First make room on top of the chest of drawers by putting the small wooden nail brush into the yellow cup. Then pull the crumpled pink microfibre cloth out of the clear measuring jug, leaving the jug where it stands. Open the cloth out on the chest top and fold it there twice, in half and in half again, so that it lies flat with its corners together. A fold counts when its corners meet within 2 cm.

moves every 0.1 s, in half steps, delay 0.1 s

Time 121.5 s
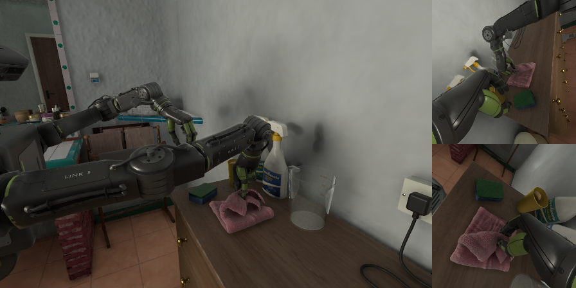C517 R520591409507596472476529593000t518543622i525559625m507557624r489543556l478542551e467547356 L471558438516598493410517540024t515473624i524434625m506434625r490460566l478461560e380533493

hold
R498498496
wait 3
R492504505
R488512512
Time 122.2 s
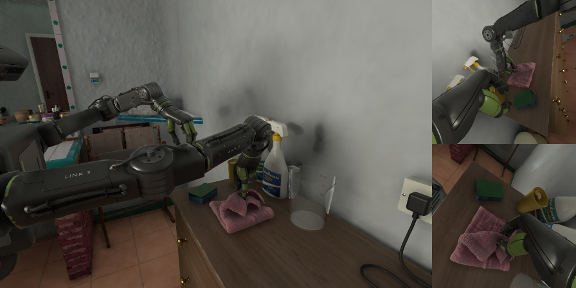C517 R520591409507596472476529593000t518543622i525559625m507557624r489543556l478542551e467547356 L471558439516598493410517540024t515473624i524434625m506434625r490460566l478461560e380533493

R488516516
R489514514t501521490i497486495m498489495
R493508508t500516493i497489496m499492497
R495500501t499513495i498491497m499494498
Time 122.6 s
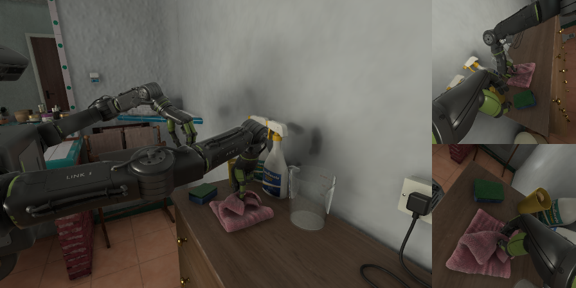C517 R519595413507596472476529593000t518543622i524559625m506557624r489543556l478542551e467549358 L471559439516598493410517540024t515473624i524434625m506434625r490460566l478461560e380533493

Rt499508497i498493498m500496498r500499502l501499501
R497496498t498499500i499497499m500499500r500499503l501498505
R497496498t498492502i499500500m500502501r501498508
Rt498491502i500501500m500503501
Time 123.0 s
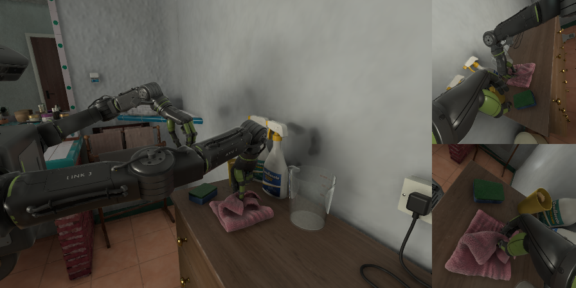C517 R519595413508596472476529593002t517542623i524559626m506557625r490542558l478541553e466548358 L471558438516598493410517540024t515473624i524434625m506434625r490460566l478461560e380533493

Rt498492501r500499505
Rt499494500i500503500m500504500r500499503l500500502
Rt500497500i500503500
hold
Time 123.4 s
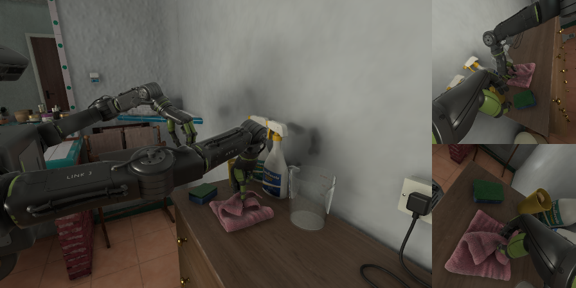C517 R519594413508596472476529593015t515531625i523561625m506561625r490540565l478540557e466548358 L471558439516598493410517540024t515473624i524434625m506434625r490460566l478461560e380533493

Rl500500501
R497496498t500497500i500503500m500503500
hold
R496496500l500499501
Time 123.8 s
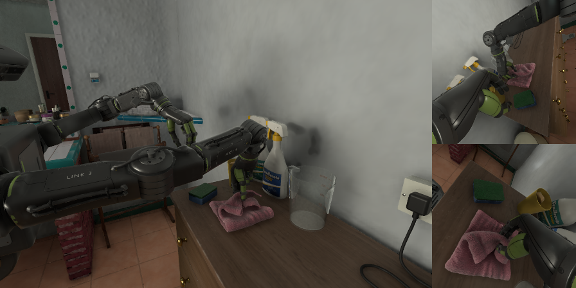C517 R519594413507596472476529593018t515530625i523563626m506563625r490540566l478540558e466548358 L471558439516598493410517540024t515473624i524434625m506434625r490460566l478461560e380533493

hold
Rt500497500i500503500m500503500
Rl501500501
R495496497
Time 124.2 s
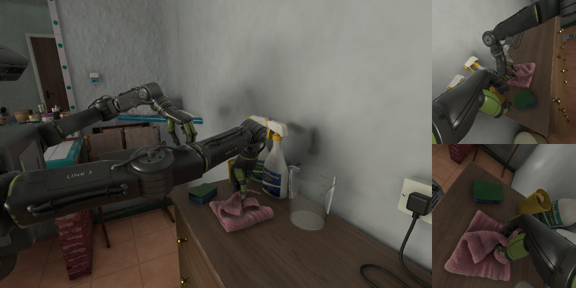C517 R519594413508596472476529593025t515527625i523567626m506567625r490540566l478539559e466548359 L471558439516598493410517540024t515473624i524434625m506434625r490460566l478461560e380533493

hold
R497494498t501498500i500502500m500502500
R497482498502504501500
R495466497506510501500t500496500i500504500m500504500
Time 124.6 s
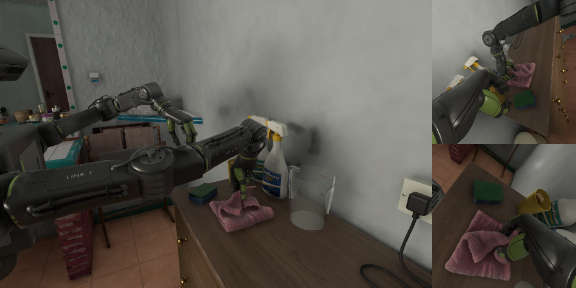C517 R518594413507596472476529593029t515525625i524569626m506569625r490540566l479539560e466548359 L471558438516598493410517540024t515473624i524434625m506434625r490460566l478461560e380533493

R495454492509516501500
R497452489509518501500t500495500i500504500m500504500e512486460
R500458484511522502500i500503500e513488454
R501468479511526502500t500495500i500504500m500504500
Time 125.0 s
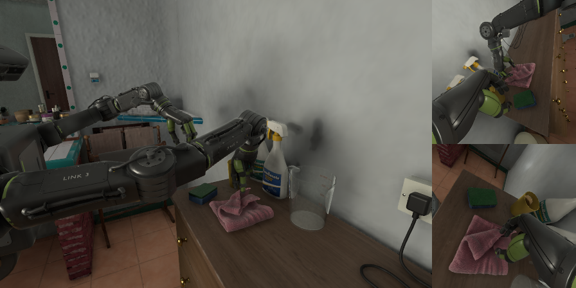C517 R518585413504597477485524596037t515521625i524573626m506573625r490540566l479539560e469546352 L471558438516598493410517540024t515473624i524434625m506434625r490460566l478461560e380533493

R504476474512530500500t500497500i500503500
R507480469510530499500t500496500i500504500m500505500
R506484466510530499500m500503500
R505486468510532499500t500496500i500504500m500504500
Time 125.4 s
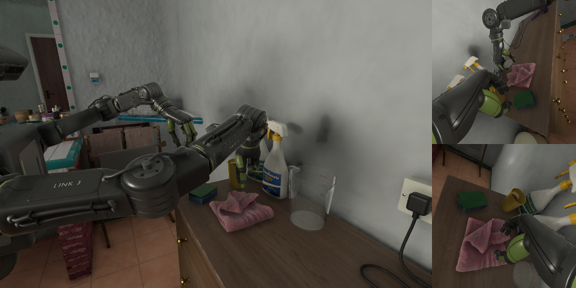C517 R520580407500599485508515598047t515516625i524578626m506578625r490540566l479539560e472547335 L471559438516598493410517540024t515473624i524434625m506434625r490460566l478461560e380533493

R505488468510532499500
R507486469510530499500t500496500i500504500m500504500
R507488469510530499500
R506490471510528499500
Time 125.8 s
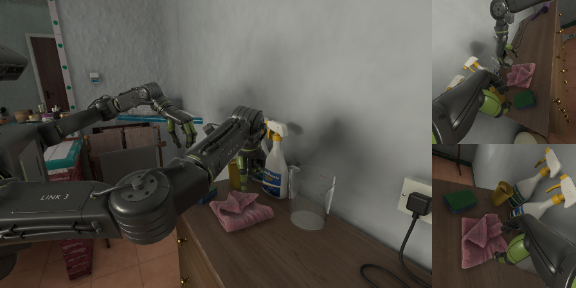C517 R521578401498600491529509595054t515513625i524581626m506581625r490540566l479539560e472549326 L471558438516598493410517540024t515473624i524434625m506434625r490460566l478461560e380533493

R503492483504516500500
hold
R497496501500500500500
hold
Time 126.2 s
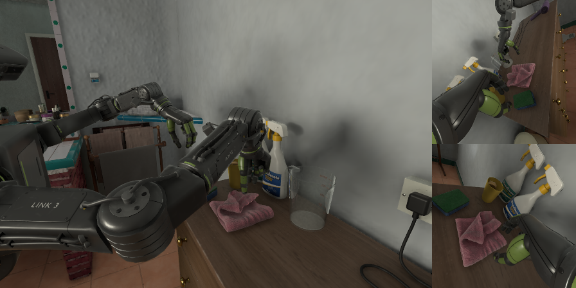C517 R522577398498600496541505591057t515511625i524583626m506583625r490540566l479539560e472549320 L471558438516598493410517540024t515473624i524434625m506434625r490460566l478461560e380533493

hold
R504514505501506498500t500502500m500499500e498502499 L484496504
R510530511505514496500t501507500i500497500m500497500r500500499l500500499 L468494511500502500500
R512542514508518495500t500504500i500496500m500495500r499500500l500499500 L451494515500504500500
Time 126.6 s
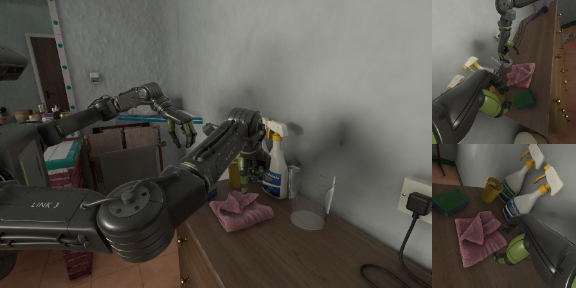C517 R523578398498600496542504590057t515511625i524583626m506583625r490540566l479539560e472549319 L470558439516598493410517540024t515473624i524434625m506434625r490460566l478461560e379533494

R513544517508518495500t501508499i500496500m500496499r500500499l500500499 L442494519500506500500
R512548514506518497500t500502500i500496500m500496500r500500501l500500501 L437494521500506500500
R511546513506516497500t500506499i500496499m500497499r500501500l500500499 L437492521500506500500
R507542509504510498500t501514498i499492499m500492499r500501498l500500498 L438492522500506500500
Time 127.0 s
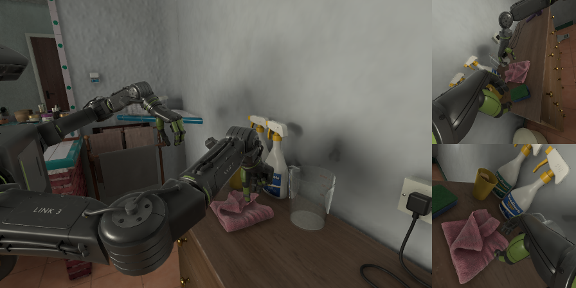C517 R526588402501600501554498584045t516518624i524578626m506578625r490540566l479539559e472555319 L458557443516598492412518544024t515473624i524434625m506434625r490460566l478461560e370535499

R499536506503506499500t499500500i500498500m500498500r500501500l501500500 L441494521500506500500
R493524508501508498500t499495501i500501501m500501501r500500501l500500501 L449494516
R489512510501512498500t499489501i501505501m500505501 L462496510499504502500
R487504513501514498500t500492500i500506500m500506500 L478496506
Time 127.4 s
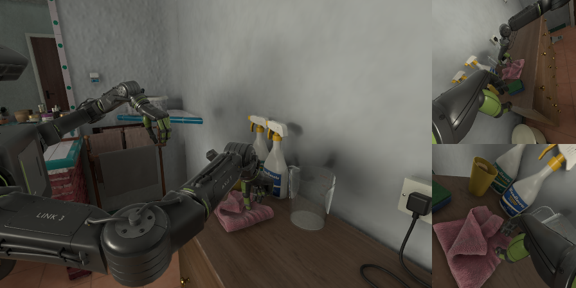C517 R527596404502600503560496580037t515522624i523574625m506574625r490541566l479539559e471559319 L446556447516598492413518547024t515473624i524434625m506434625r490460566l478461560e358537502

R486502515501516498500t500494500
R488500516500516500500t500494500i500505500m500505500
R486498515502516501500t500495500i500504500m500504500e503490511
R486498515500514500500t500495500i500505500m500505500
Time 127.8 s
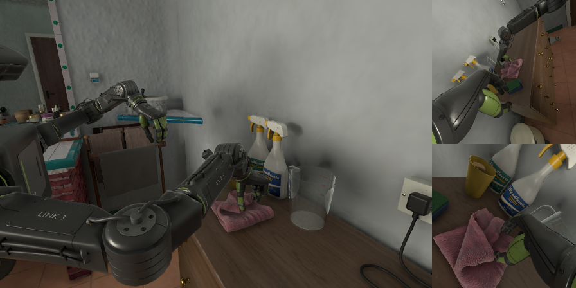C517 R524597408503600504570495572054t515512624i524581626m506581625r490541566l478539560e471558320 L444556448515598491414518548024t515473624i524434625m506434625r490460566l478461560e356538503

R487496513500512500500t500496500i500505500m500505500
R486498515499510502500t500495500i500505500m500505500
R486496515499508502500t500495500i500505500m500505500
R488496516499508502500t500495500i500505500m500505500
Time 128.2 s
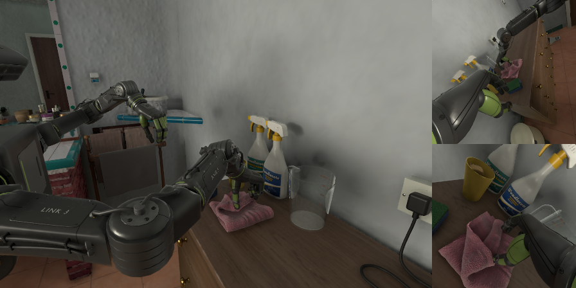C517 R522597410503600503575496566064t515507624i524587626m506587625r490541566l478539560e472558322 L444556448515598491414518548024t515473624i524434625m506434625r490460566l478461560e356538503

R488496516499510502500t500495500i500505500m500505500
R488496516499510502500t500495500i500504500m500504500
R486496515497508501500t500494500i500505500m500505500
R485496517497508501500m500504500
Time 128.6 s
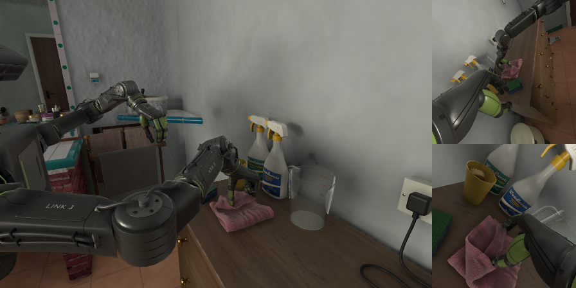C517 R519597414502600502580497560078t514500624i524593626m506593625r490541566l478539560e472557327 L444556448515598491414518548024t515473624i524434625m506434625r490460566l478461560e356538503

R486496520499510502500t501495500i500505500m500506500
R486496520499510502500i500504500
R486498520500508500500t500495500i500505500m500505500
R486496520500508500500
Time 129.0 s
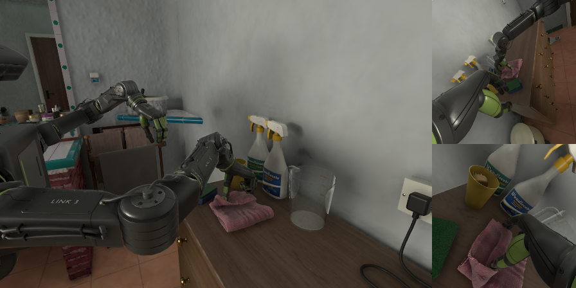C517 R517596418501600501584499555089t515495624i524599626m506599625r490541566l478539560e472556331 L444556448515598491414518548024t515473624i524434625m506434625r490460566l478461560e356538503

R484496519499508502500t500495499i500504499m500505500
R486496520499508502500
R487498518500506500500
R491496511500504500500
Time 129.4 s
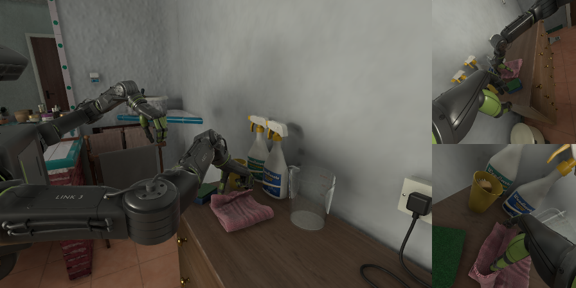C517 R514596423500600500587500550096t515489624i524603625m506604625r490541566l478539560e472556336 L444556448515598491414518548024t515473624i524434625m506434625r490460566l478461560e356538503

hold
hold
hold
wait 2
R501498498 L498498496
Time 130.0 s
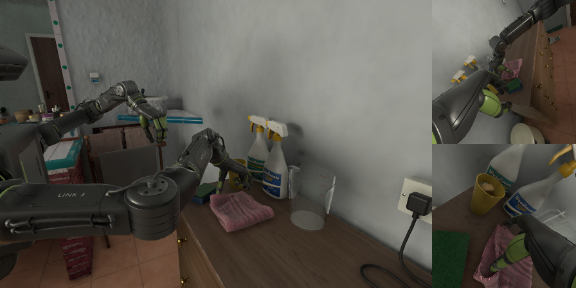C517 R513596424500600500588500548096t515489623i524603625m506605625r490541566l478539560e472556338 L444556448515598491414518548024t515473624i524434625m506434625r490460566l478461560e356538503

hold
hold
hold
R488498497502506497500
R477498496503510495500
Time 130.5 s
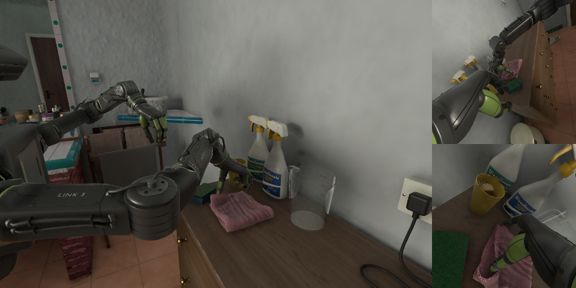C517 R513596424500600500588500548096t515489623i524603625m506605625r490541566l478539560e472556338 L444556448515598491414518548024t515473624i524434625m506434625r490460566l478461560e356538503

R472498497504512493500
R473496498503514495500
R478488506501520498500e499486518 L499498497
R487478513498524503500
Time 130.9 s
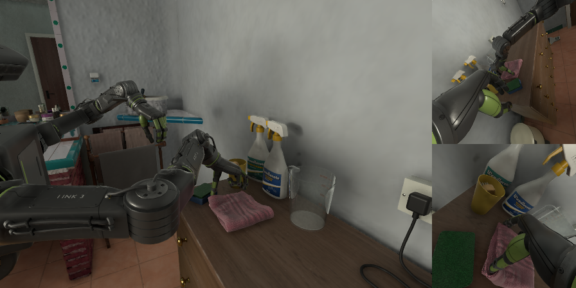C517 R508595424505600503592495538096t515489623i524603625m506605625r490541566l478539560e472555338 L444556448515598491414518548024t515473624i524434625m506434625r490460566l478461560e356538503

R503466515498518508500
R515460514497510510500
R522460510497504510500
R521466508498500508500
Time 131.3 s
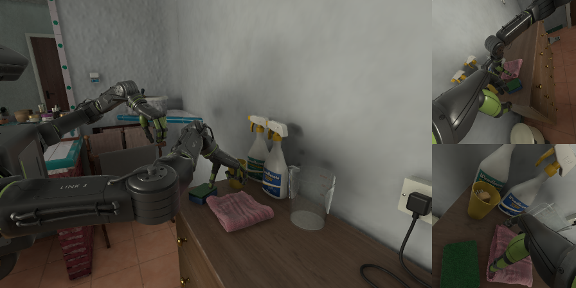C517 R509589427501600500596499528096t515489623i524603625m506605625r490541566l478539560e471552344 L444556448515598491414518548024t515473624i524434625m506434625r490460566l478461560e357538503

R514478504500500504500
R503490499
hold
hold
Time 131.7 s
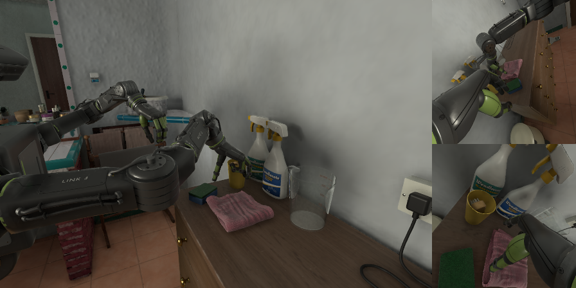C517 R511585429496600499596504527096t515489623i524603625m506605625r490541566l478539560e470549348 L444556448515598491414518548024t515473624i524434625m506434625r490460566l478461560e356538503

R509502501501508498500i500501500
R517506503501518498500t500506502i500498501m500496501r500500499l501500499
R519506504500522500500t500503501i500496500m500495500r500499500l501500500
R519506504500522500500t500506501i500496500
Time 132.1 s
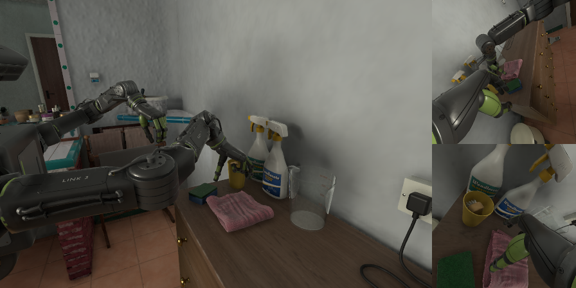C517 R513586429497600500598503521096t515490624i524603625m506604625r490541566l479539559e469549350 L444556447515598491414518548024t515473624i524434625m506434625r490460566l478461560e356538503

R519504504499522497500t500504500m500496499
R519506504499522497500t500504500m500495500
R517506503501522498500t500503499m500495500
R517508503501522498500t500504500i500498498m500494500r500501500
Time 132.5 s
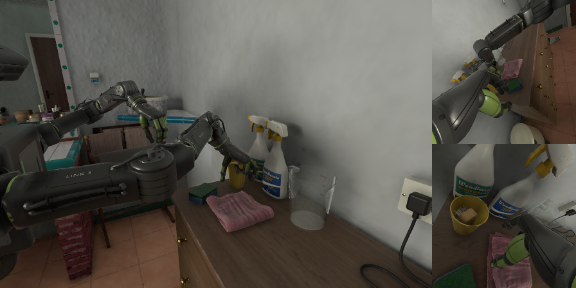C517 R518587431498600500600502505085t515496625i523595627m506598625r490540566l479539559e467549357 L444556448515598491414518548024t515473624i524434625m506434625r490460566l478461560e356538503

R517510503499520497500t500504500i500508498
R515514502499520497500t500507501i500504499m500497500r500500499
R512518503501518498500t500504500i500500499m500496500r499500500
R512524503501518498500t500504500i500490500m500495501r499500500
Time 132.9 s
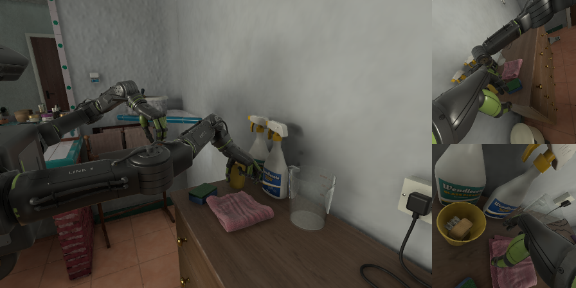C517 R522590432499600500599501487078t515503625i523601626m506592625r490540566l479539559e463549366 L444556448515598491414518548024t515473624i524434625m506434625r490460566l478461560e356538503

R511528502500518500500i500491499m500495500
R507526500500516500500t500503500i501492499
R504514498t500507500i500501500m500496499r501500499
R501504498501502498500t500502500i500497500m500499500r501500500
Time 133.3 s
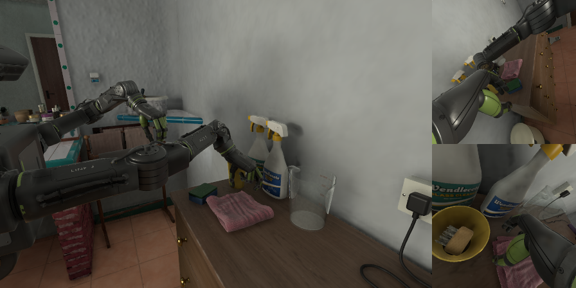C517 R524596433499600500597501476066t515506625i524589625m506586625r489540566l479539560e459551373 L444556448515598491414518548024t515473624i524434625m506434625r490460566l478461560e356538503

R500498496t500507500i500495500m500496500r500500499l500500499
Rt500498500i500497500m500502501r500500501l500500501
R498498496i500499500m500502500l500500501
R499510497
